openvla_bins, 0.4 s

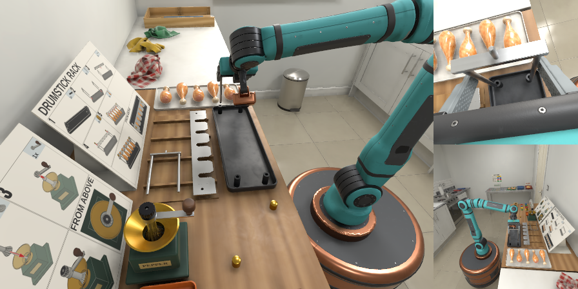R 56 -231 843, -10 6 99, 99 -7 10, 87. Camera 1394, 1 -76 -65

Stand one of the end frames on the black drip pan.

127 130 138 128 128 128 179
